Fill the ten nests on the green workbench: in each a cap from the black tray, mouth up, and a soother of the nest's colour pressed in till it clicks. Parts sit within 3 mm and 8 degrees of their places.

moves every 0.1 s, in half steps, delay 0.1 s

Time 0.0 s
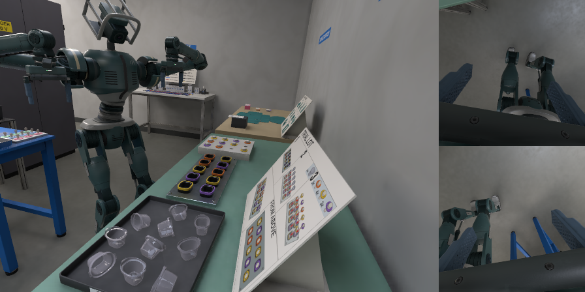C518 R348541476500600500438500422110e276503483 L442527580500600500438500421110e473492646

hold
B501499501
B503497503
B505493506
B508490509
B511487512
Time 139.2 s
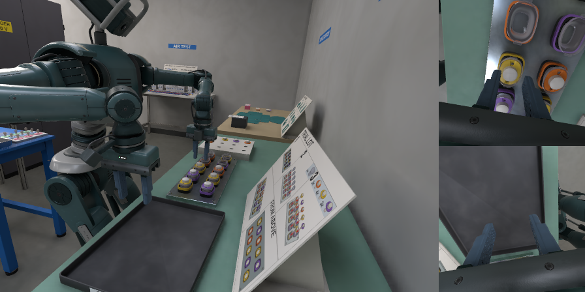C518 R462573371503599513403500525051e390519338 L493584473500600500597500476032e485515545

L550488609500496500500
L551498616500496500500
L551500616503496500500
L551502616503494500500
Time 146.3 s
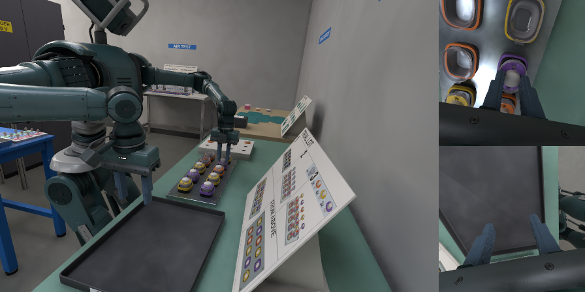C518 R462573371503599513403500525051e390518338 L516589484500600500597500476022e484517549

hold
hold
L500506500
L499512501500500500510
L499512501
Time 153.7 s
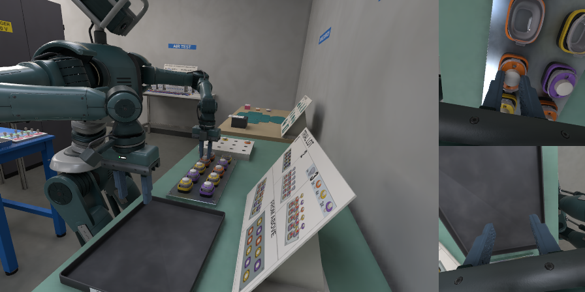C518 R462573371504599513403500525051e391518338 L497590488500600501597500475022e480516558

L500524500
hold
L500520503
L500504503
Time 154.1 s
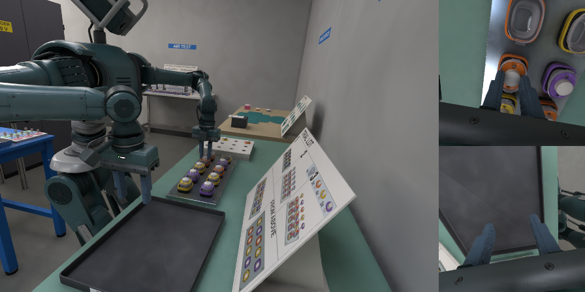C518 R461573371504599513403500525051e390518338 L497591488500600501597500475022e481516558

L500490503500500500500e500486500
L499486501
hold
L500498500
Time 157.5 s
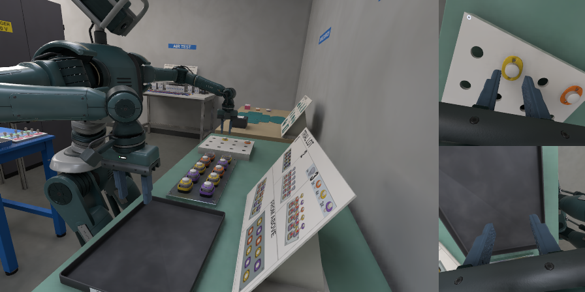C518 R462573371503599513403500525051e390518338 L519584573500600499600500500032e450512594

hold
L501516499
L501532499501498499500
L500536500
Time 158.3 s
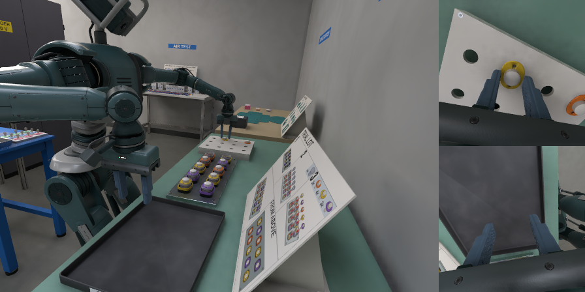C518 R462573371503599513403500525051e391518338 L520592573500600500600500501032e451515593

hold
L500500500
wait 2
L500496500
L500486500
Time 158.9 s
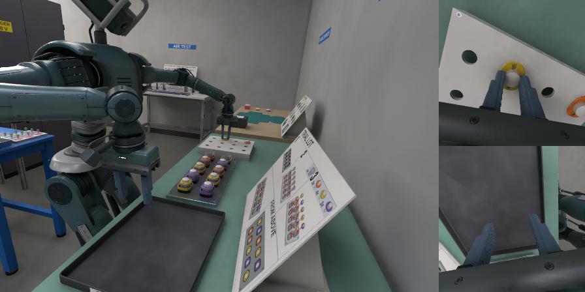C518 R462573371503599513403500525051e391518338 L520592573500600500600500501022e451515593

L500472500
L500452500
L501438493
L501444462500504500500
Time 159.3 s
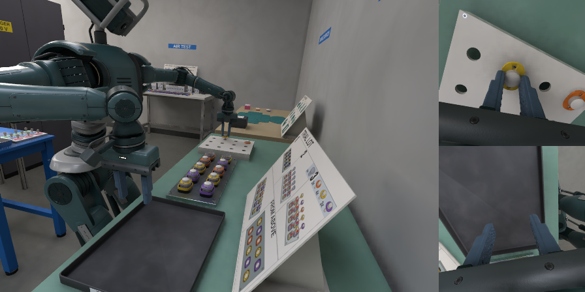C518 R462573371503599513403500525051e391518338 L520586573500600500600500501022e450513594

L500460426500506500500e518480487
L501476394500510500500e537482475
L500488376499512501500
L498498368499514501500
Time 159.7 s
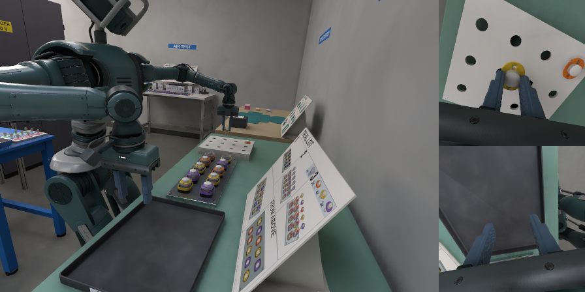C518 R462573371503599512403500525051e391518338 L520577562501600501600499498022e454509592

L498500368499514501500
L500502367499512499500
L498502366499512499500e562494429
Re500498500 L500506370499514499500
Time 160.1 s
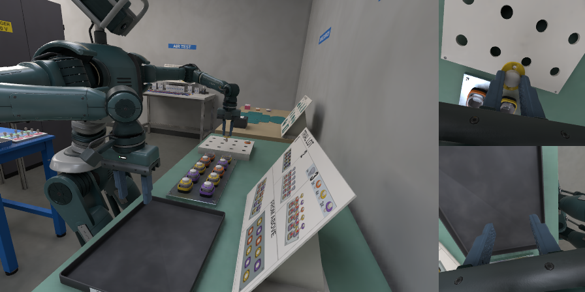C518 R462573371503599512403500525051e391518338 L520577531500600501599500487022e466509581

L500510381499512501500
L499520408499508501500
L499526439499504499500
L500518472499502499500
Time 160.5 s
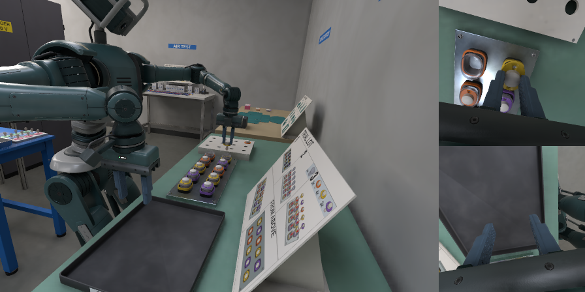C518 R462573371503599513403500525051e390518338 L520579506499600501598501479022e477509565

L500506492
hold
hold
L500518500500502500500
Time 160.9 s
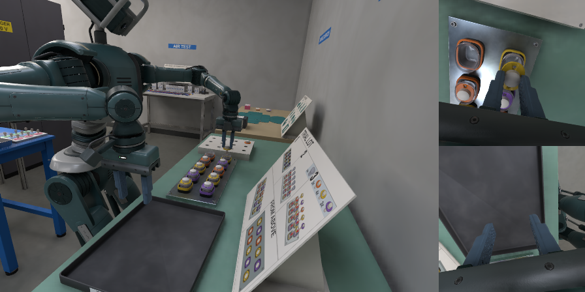C518 R462573371503599512403500525051e391518338 L520581502500600500598500478022e479510562

L500536497500504500500
L500540497
L500530500
L500522500
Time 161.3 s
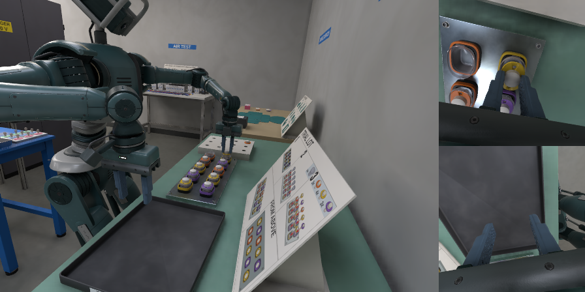C518 R462573371503599513403500525051e390518338 L520588502500600500597500476022e479513561

L500516500
L500514500
L500516500
L500520500
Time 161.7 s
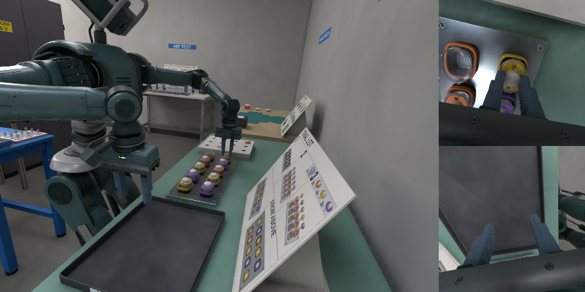C518 R462573371504599513403500525051e391518338 L520590502500600500597500476022e479515561

L499524501
hold
L499520501
L499504501
L500488500
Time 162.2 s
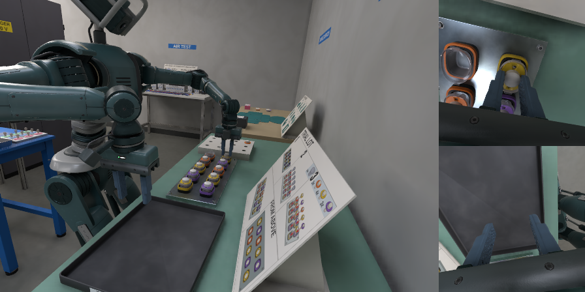C518 R461573371504599513403500525051e391518338 L520591502501600500597500476022e479515561

L500484500
hold
hold
hold
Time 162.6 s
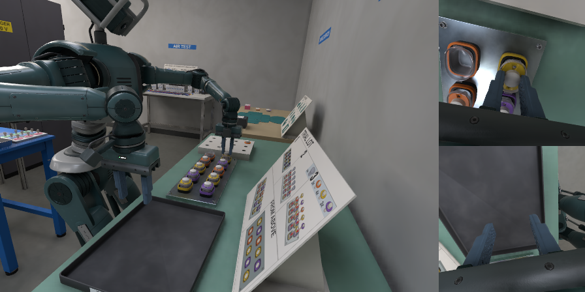C518 R462573371503599513403500525051e390518338 L520589502500600500597500476022e479514561

L500508500
L500514500500500500510
L500512500
hold
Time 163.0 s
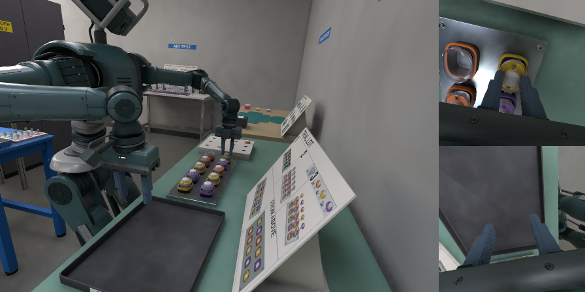C518 R462573371503599513403500525051e390518338 L520590502500600500597500476029e479515561

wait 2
L500498500
L500492500
L500478500
L503464506
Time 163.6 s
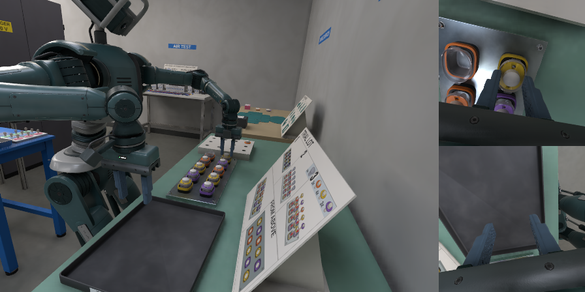C518 R462573371503599513403500525051e391518338 L520590502500600500597500476032e479515561

L517460534
L533464566
L548478596
L555488612
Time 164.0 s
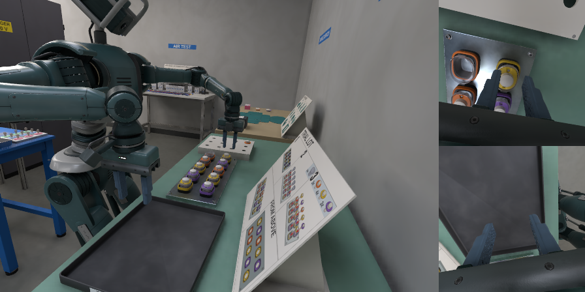C518 R462573371503599513403500525051e390518338 L522583507500600500597500476032e477512565

L559498619
L559500619
L558502617503498500500
L558502617
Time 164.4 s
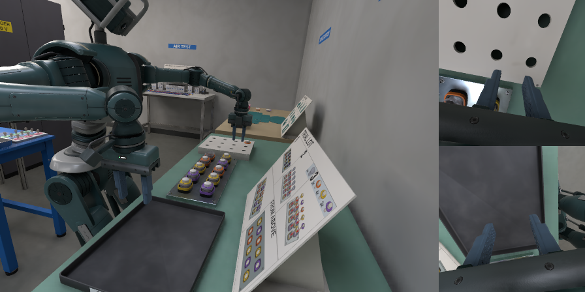C518 R462573371503599513403500525051e390518338 L535581533500600499597500476032e473513572

L557506616
L552510609500500500500
L541516583
L528520557
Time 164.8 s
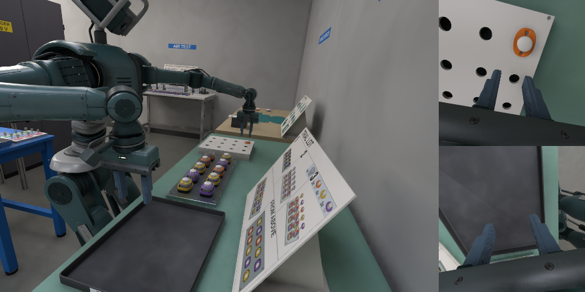C518 R462573371504599513403500525051e390518338 L546581555500600500597500477032e474515570

L516514527
hold
hold
hold
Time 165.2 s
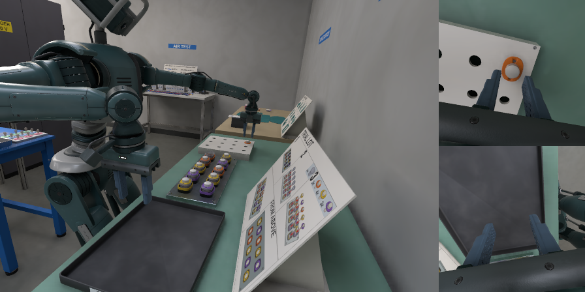C518 R462573371503599513403500525051e390518338 L551584566500600499597500477032e477518566

L501514499500502500500
L503528497500504500500
L501534496
L499528499
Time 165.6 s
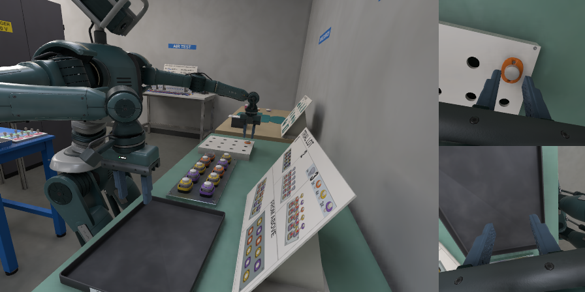C518 R462573371503599513403500525051e391518338 L551586565500600500597500476032e477520565

L499518501
L500510500500500500480
L501506499
L500502500
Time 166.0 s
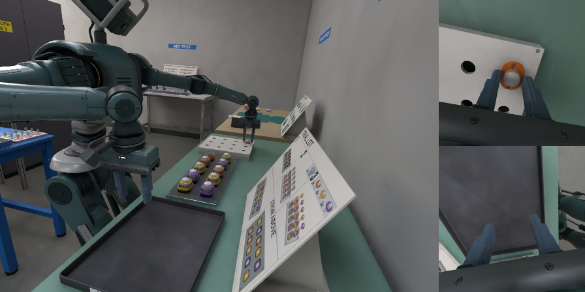C518 R462573371503599512403500525051e391518338 L551591565500600500597500475029e477522564

hold
hold
L500500500
L500496500
L500486500
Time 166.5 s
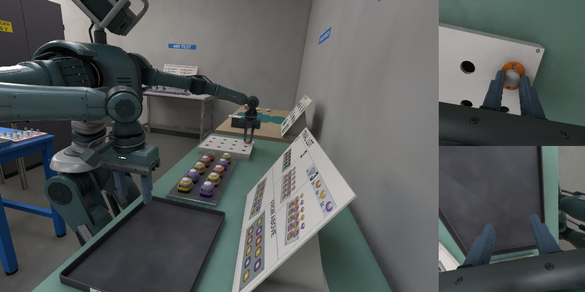C518 R462573371503599513403500525051e391518338 L551591565500600500597500475022e477522564

L501472501
L501454501
L499440496
L480442475
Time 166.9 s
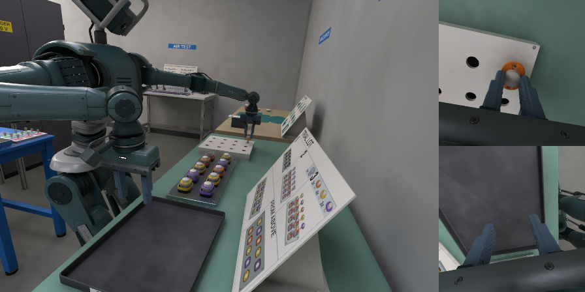C518 R462573371503599513403500525051e391518338 L551586565500600500597500475022e477519565

L458458449e470460552
L436476428
L424488412500498500500
L419494405
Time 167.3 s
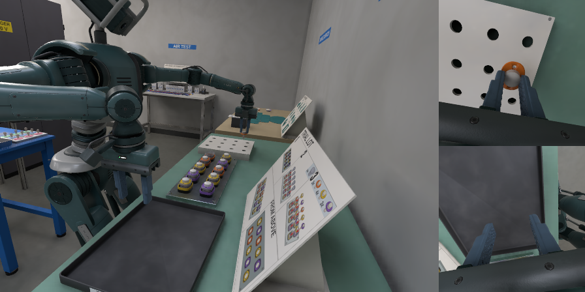C518 R462573371503599513403500525051e391517338 L541576553500600500597500475022e471511574

L419498405
L419500405499498501500
L418500404
L418500404
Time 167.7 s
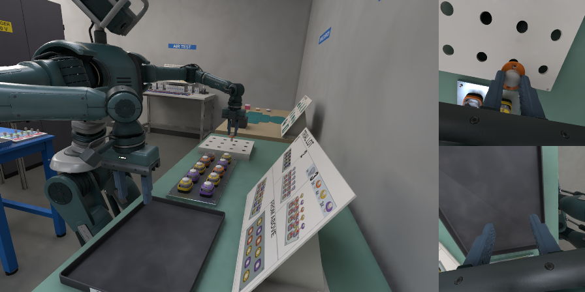C518 R462573371503599513403500525051e391518338 L524576533500600501597500477022e467509580

L419502405e513492484
L422508408497498500500e517494480
Re500502500 L429514415e523500472
L445522436
